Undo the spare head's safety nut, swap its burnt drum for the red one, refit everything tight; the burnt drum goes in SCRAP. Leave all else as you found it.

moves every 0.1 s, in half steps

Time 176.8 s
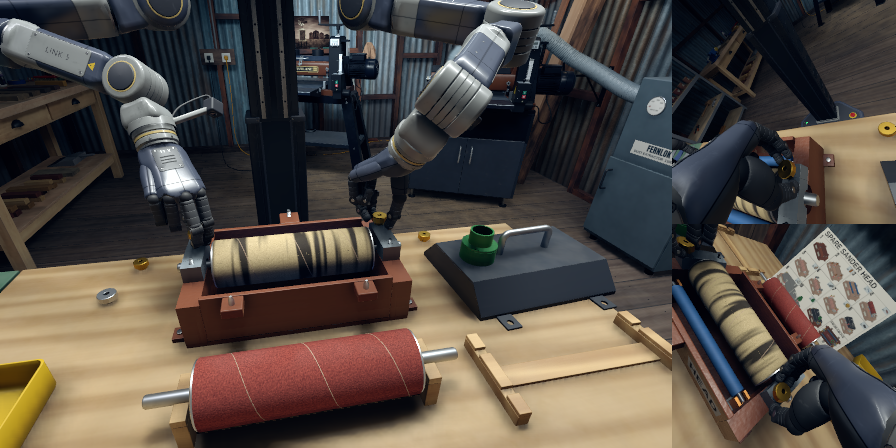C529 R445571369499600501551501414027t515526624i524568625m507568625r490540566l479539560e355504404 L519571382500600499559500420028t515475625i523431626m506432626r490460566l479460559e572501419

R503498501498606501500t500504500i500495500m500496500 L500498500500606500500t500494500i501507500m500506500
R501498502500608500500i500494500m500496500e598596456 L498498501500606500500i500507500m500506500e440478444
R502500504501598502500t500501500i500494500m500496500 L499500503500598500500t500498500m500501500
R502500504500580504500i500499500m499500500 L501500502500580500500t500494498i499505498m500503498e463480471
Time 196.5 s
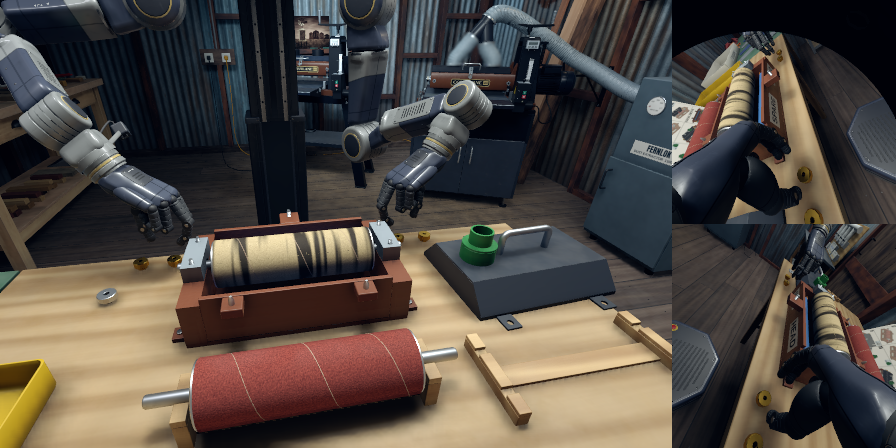C529 R422581387500600500600500491052t515514625i523581626m506580626r490540566l478539560e341500432 L533581408501600500590499543052t515486625i524419626m506419626r490460566l478461560e518563470

R507430497498550501500t500477499i500518500m500522499 L495432494499452503500t500522499i499481500m500478499
R513434490500556500500i500511499e493442510 L493434485501444502500i500488499m500487499
R521444484502556499500i500506499e497494512 L492444477500442500500i500494499
R526456475500556500500e503554512 L488456468500442500500
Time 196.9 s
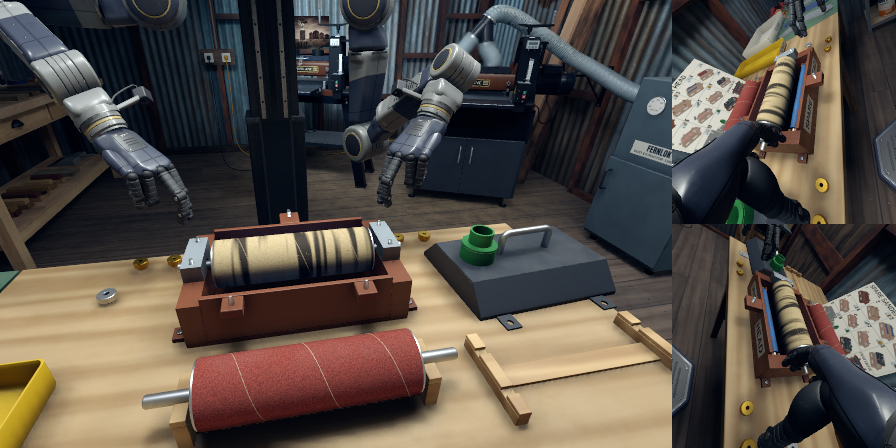C529 R425567385500600500589500454095t515491624i524600625m506602625r490540566l478539560e340491435 L532567405501600500566499575095t515508624i524399625m507398625r490460566l478461560e518563471

R531466466500560500500e511580491 L484466459500442500500
R538472459500562500500e525588458 L480472450498440501500
R549480447500562500500e544590423 L476482436498440501500
R554488440498560501500e560580400 L474490428498440501500
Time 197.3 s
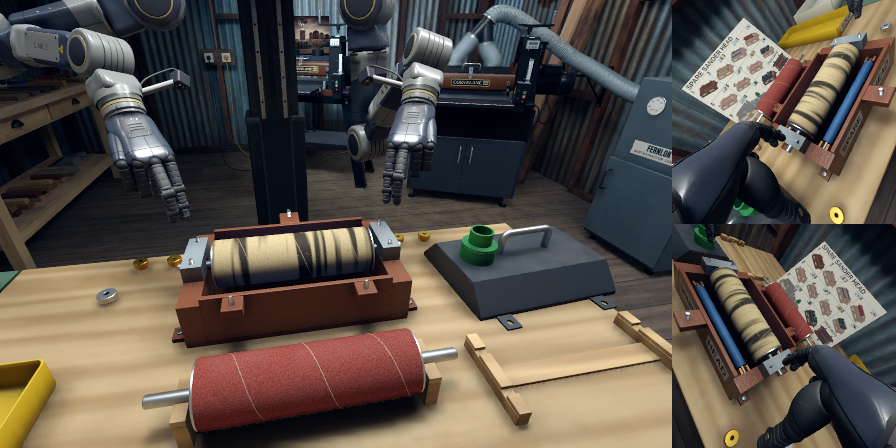C529 R433561375500600501559500419096t515491624i524602625m506602625r490540566l478539560e345510427 L527561393501600500527500596096t515508624i524397625m507398625r490460566l478461560e522563470

R553492443498554501500e570560396 L474494428501446502500
R549496449500546500500e572540406 L476496436501456502500
R540500462500536500500 L480498450498464501500
R530506473498526501500 L484504464496472500500
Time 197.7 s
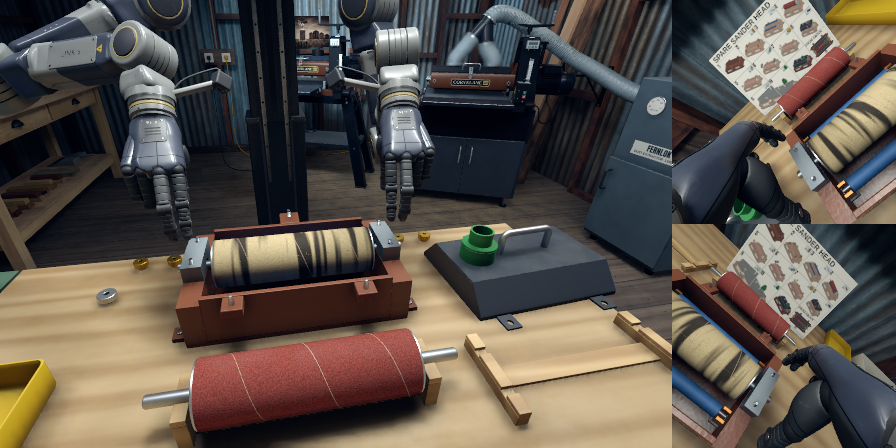C529 R444560364500600501528501404096t515491624i524602625m506602625r490540566l478539560e360520407 L522560378500600501492499600096t515508624i524397625m507398625r490460566l478461560e533561460

R517518484498518501500 L488518479498482501500
R509528491500510500500 L493528490500488500500
R505528498500504500500 L498528496
R503524501 L500522500
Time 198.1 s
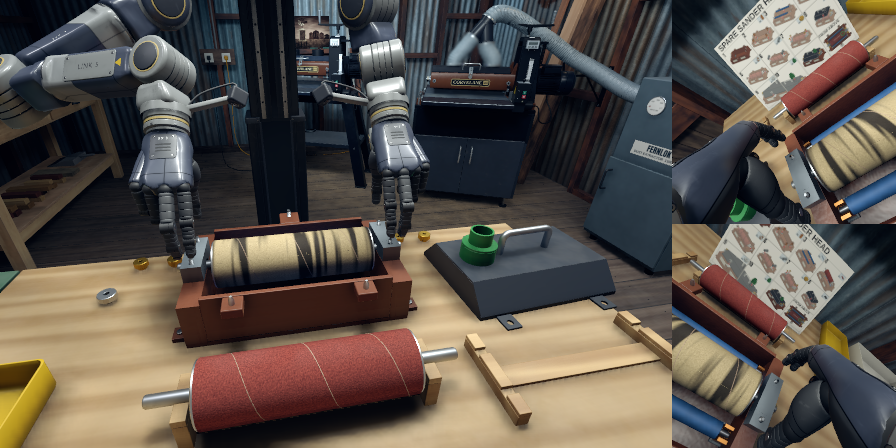C529 R446565361500600500518500402096t515491624i524602625m506602625r490540566l478539560e365524404 L520566375500600500482500598096t515508624i524397625m507398625r490460566l478461560e531561460

L501512502
hold
R499500503
hold
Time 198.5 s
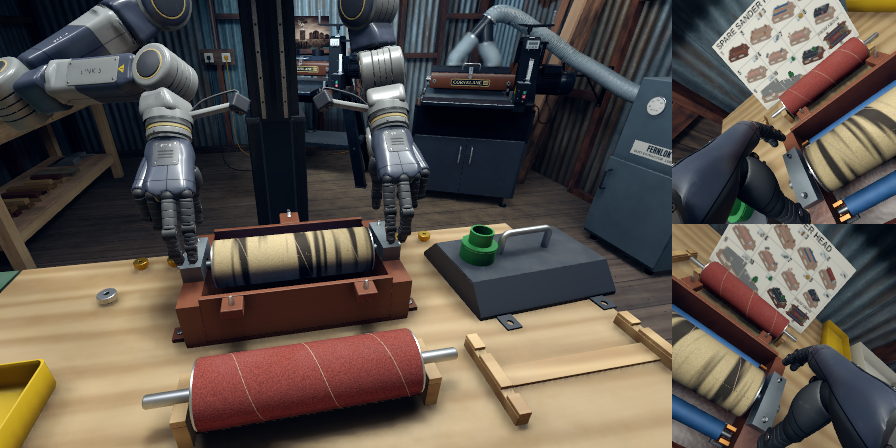C529 R446567361500600500519500402096t515491624i524602625m506602625r490540566l478539560e365525405 L520567375500600500482500598096t515508624i524397625m507398625r490460566l478461560e530562462

R499502503 L499504503
R499516503 L499518503
R499532503t500508500i500494500m500494500 L502532504t500493500i500506500m500505500
R501536502e501510508 L502536504498498501500
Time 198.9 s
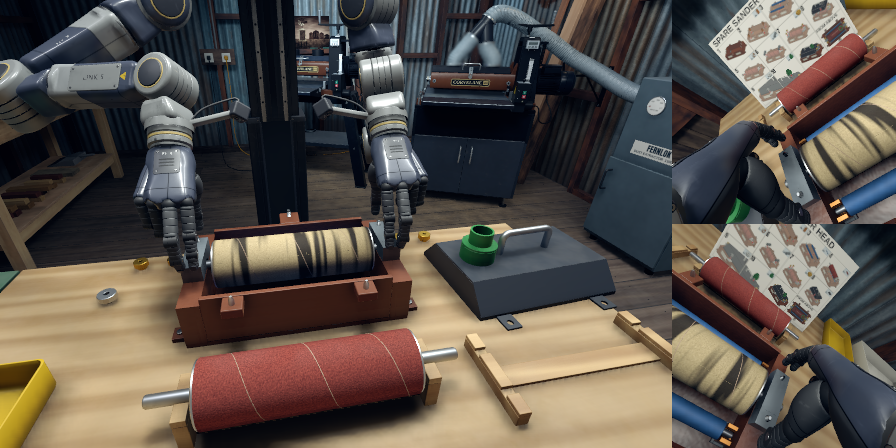C529 R446571361500600500519500402093t515493624i524601625m506601625r490540566l478539560e365526406 L520571375500600500482500598093t515507624i524399625m507399625r490460566l478461560e527562465

R499532503t500507500i500495500m500494500e501506506 L499532503t500494500i500505500m500505500
R499520503t500507500i500495500m500494500 L499520503t500494500i500505500m500505500
Rt500503500i500494500m500494500 Lt500493500i500505500m500505500
Rt500508501i500497501m500497501 Lt500497500i500501500m500501500
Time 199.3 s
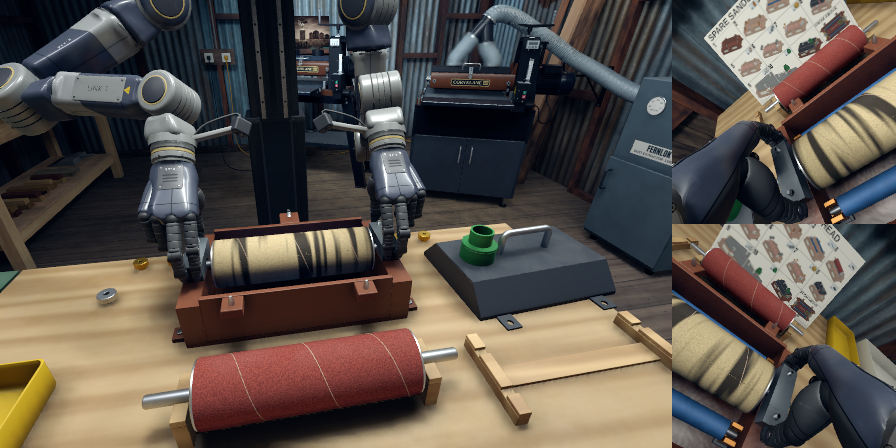C529 R446576361500600500519500402080t515499624i524595625m506595625r490540566l478539560e364527407 L520576375500600500481500598081t515500624i524405625m507405625r490460566l478461560e523563468

Rt500516501i500494501m500494500r500500497l501501498 Lt500489501i499504501m500504500r500500499l501500499
Rt501525500i499489501m500490500 Lt500480501i499509501m500508500r500500497l501500497
Rt501525500m500489500r500500497l501500497 Lt500475500i499512501m500512500
R501496502i499488501m500488500r500500497l500500498 L501496502r500500497l501500497
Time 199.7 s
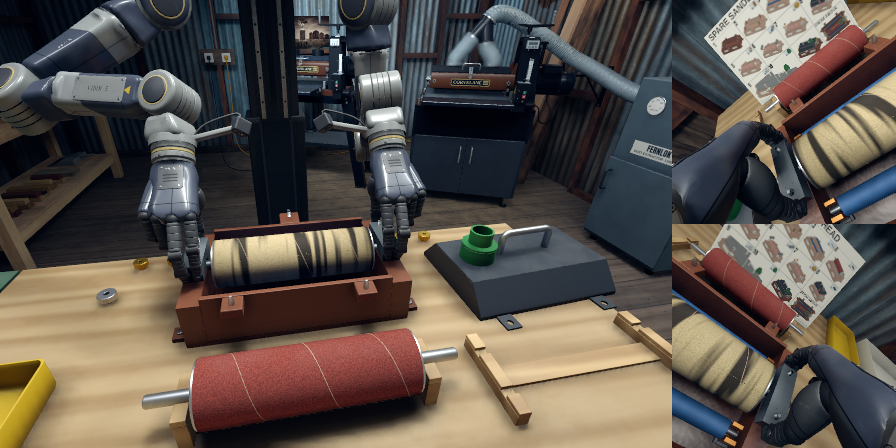C529 R446576361500600500519500402079t515501624i523595625m506595625r490540563l479539557e364527407 L520576375500600500481500598079t515499624i524405625m507405625r490460563l479461557e523563468

R501482502t501525499r500500497l500500498 L501482502t501476499i499513501r500500497l501499497
R503464501m500488499r500500497l500500498 L500464500m499512499
R502452504r500500497l501501498 L501450502r500500497l500500498
R500446500 L503446501r500499497l500500498
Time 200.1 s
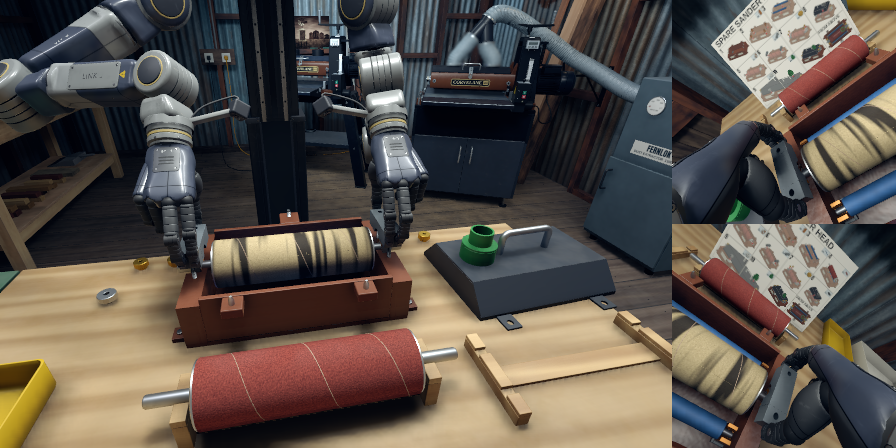C529 R446568361500600500518500402078t515501624i523595625m506595625r490540559l479540554e364525406 L520568375500600499481501598079t515499624i523405625m506405625r490460560l479461554e528562464

R494448492i500487501r500501497l500501498e498472481 L511448495
R486458478 L522458486
R471478454 L545476469r499499498l500499499
R456498436r499501499l500501498 L564498456
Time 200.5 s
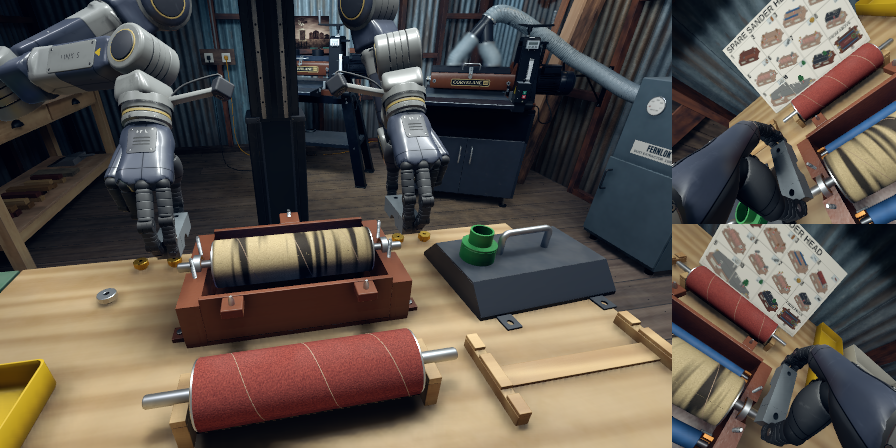C529 R441561353500600500519500402078t515501624i524595625m506595625r491541557l479541553e363520404 L527561369500600500481500598079t515499624i523405625m506405625r490459557l479460552e537559455

R451518430 L573518452
R453540435e490502516 L568538456t500475499r500499499l500499499
R470568457i499487501r500501499e498518516 L546568471e499504518
R485590481e508536518 L525592487
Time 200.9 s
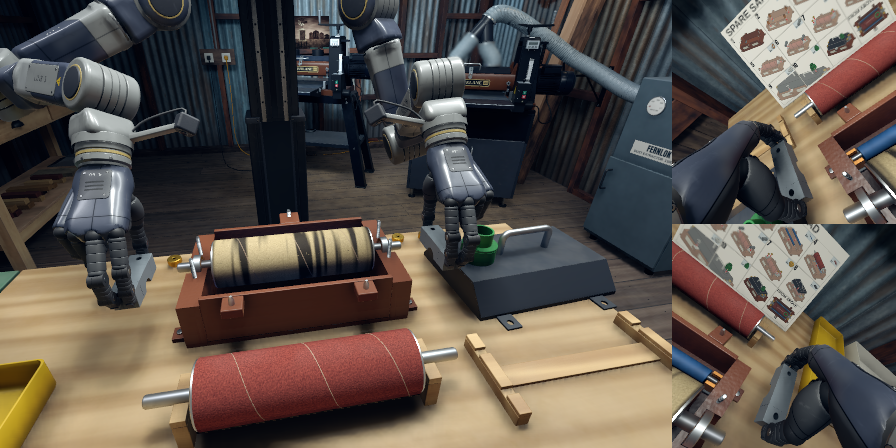C529 R433573341500600501519501402078t515501624i524595625m506595625r490542556l478542551e360521408 L539573361500600500481500598079t515499624i523405625m506405625r490458556l478459551e540558454

R494596496e515544519 L508600499
R499590503e517540519 L499592503
R500568504e515530513 L497568503
R502544504e510520507 L499546503
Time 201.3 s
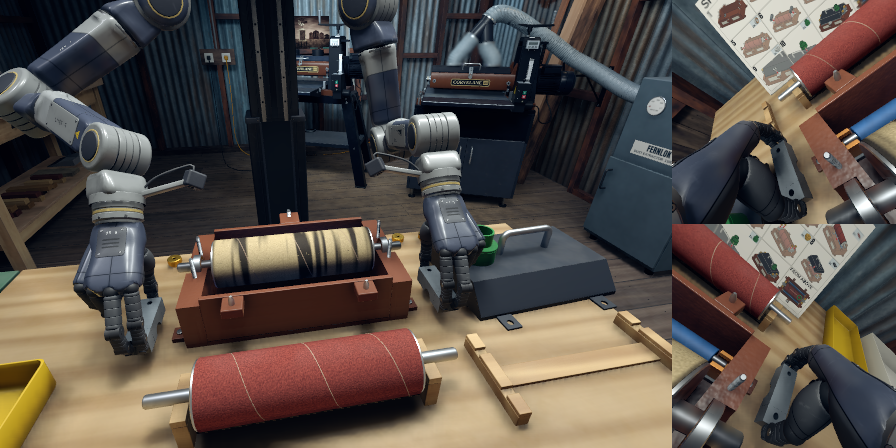C529 R433590340500600500519500402078t515501624i524595625m506595625r490542556l478542551e363529412 L540590360500600500481500598079t515499624i523405625m506405625r490458556l478459551e533561461

R502530504e508512503 L501530502
R502522504t501517500i499491501m500491500 L502522504t501483500i500509501m500508500r500499500
R501510502t500505500i500497500m500497500 L500510504t500495500i500503500m500502500r500499500
Rt500499500i500501500m500501500 Lt500501500i500499500m500499500r500501500
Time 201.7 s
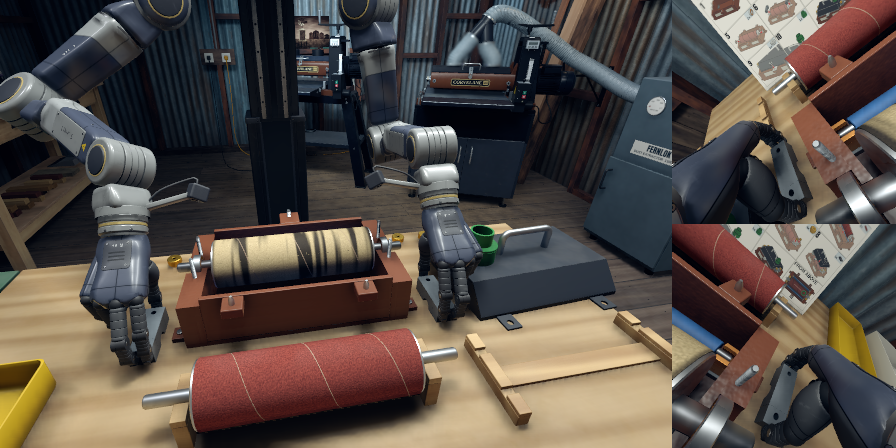C529 R433594340500600500519500402080t515500624i524595625m506595625r490542556l478542551e364531412 L540594361500600500481500598080t515500624i523405625m506404625r490457556l478459551e531561463

Rt500498500i500503500m500503500 L498500501t500502500i500498500m500498500r500501500
Rt500497500i500504500m500504500 Lt500503500i500496500m500497500
Rt500496500i500504500m500504500 Lt500504500i500496500m500496500
Rt500492500i500505500m500506500r500498503l500500503 Lt501508500i500495500m500494500r500502503l501502502
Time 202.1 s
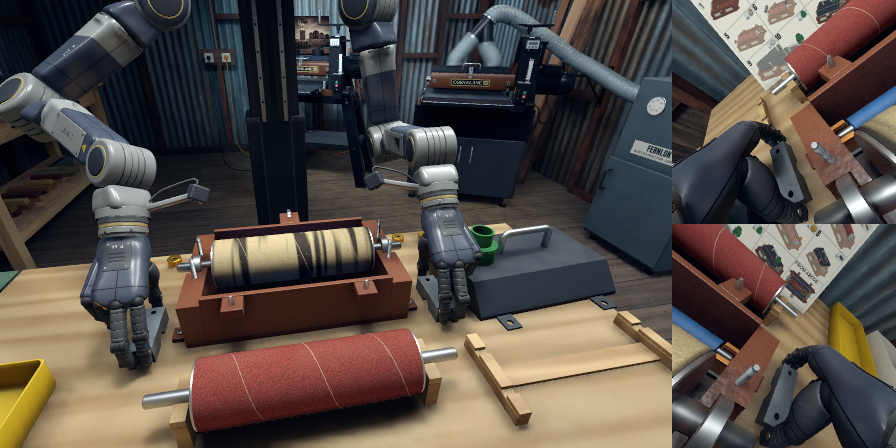C529 R433595340500600500519500402090t515496624i524600625m506600625r490542556l478542551e364531412 L540595360500600500481500598090t514504624i523400625m506401625r490459556l478459551e531561462

Ri500503500m500504500r500498506l500499504 Lr500501506l500502505
Rm500502500r500499505l501498506 Lt500503500r500501505l500501504
Rr500500503l500499503 Ll500500503
Rt500501500r500500502 Lt500499500r500500502
Rr500500502l500500502 Lr500500502l500500502
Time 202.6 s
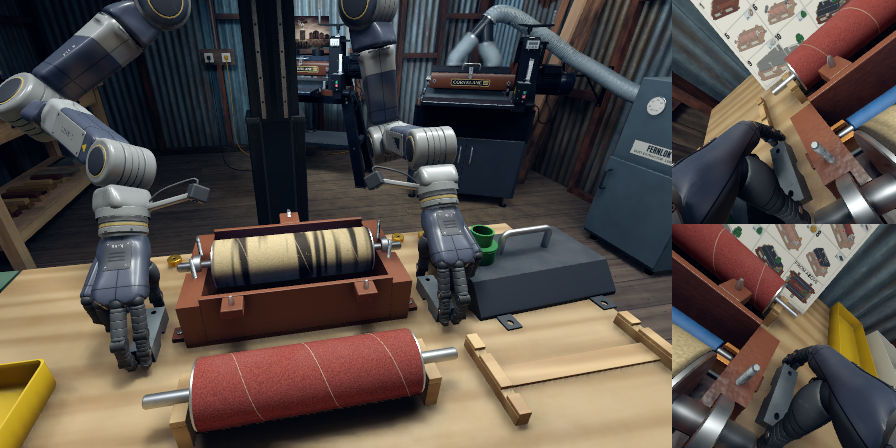C529 R433595341500600500519500402096t515491624i524603625m506603625r490541562l478540556e364531412 L540595360500600500481500598096t515509624i523397625m506397625r490460562l478460556e531561462

R499496503r500500502 L501496502r500500502
R499482503r500500502 L501482502r500500502l500500502
R501464502r500500502 L501464502r500500502
R500440500r500500502l500499501 L502440504r500500502l501500501
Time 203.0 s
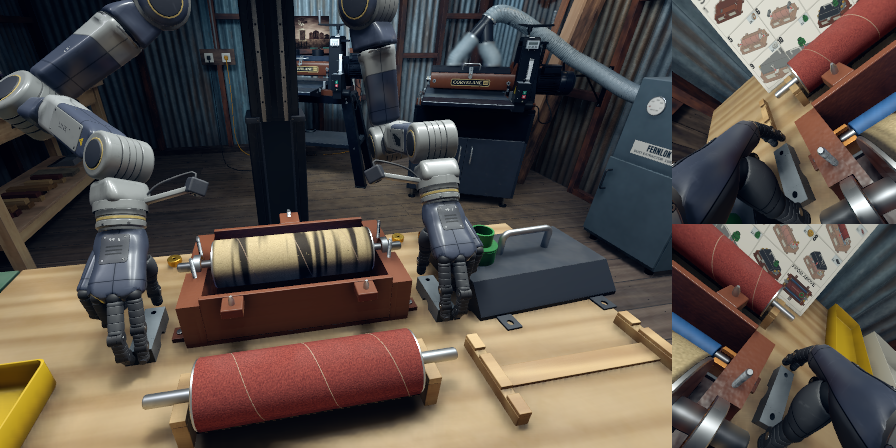C529 R433591341500600500518500402096t515491624i524603625m506603625r490540565l478540558e363530412 L540591360500600499481500598096t515509624i523397625m506397625r490460565l478461558e532561462

R501422502e487466482 L502422504l501500501
R501414502e486460478 L499416503
R501420502l501500501e488462479 L498420501
R501440502e493472485 L501440502
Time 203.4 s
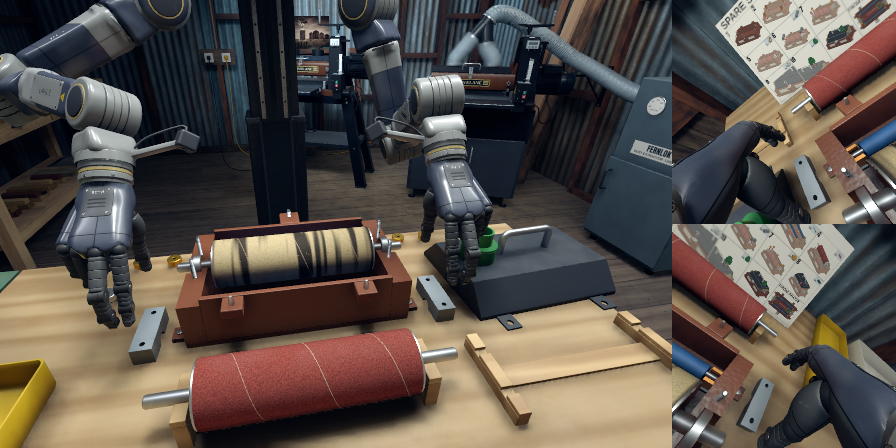C529 R433573340500600500519500402096t515491624i524603625m506603625r490540566l478539559e360522408 L540573361500600499481501598096t515509624i523397625m506397625r490460566l479461559e539559456

R501462502e498482490 L501462502
R501482502 L501482502
R499494503
L499498503
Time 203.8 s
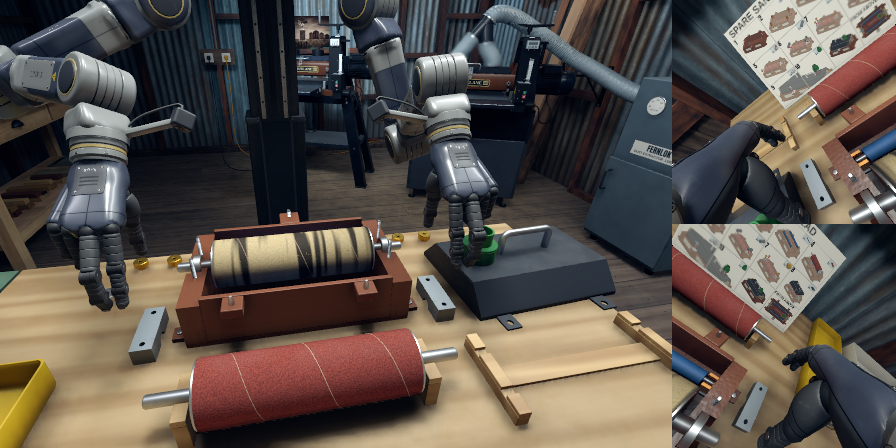C529 R433568341500600500519500402096t515491624i524603625m506603625r490540566l479539560e360520407 L540568360500600500481500598096t515509624i523397625m506397625r490460566l479461559e541557453

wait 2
Rt500499500i499501500r500499501 L501500502
Rt500498500i498502500m499501500r500499516l501498506
Rt500497499i498502499m498502500r498512541l500502528
Ri498502499m498503500r497543553l496527546
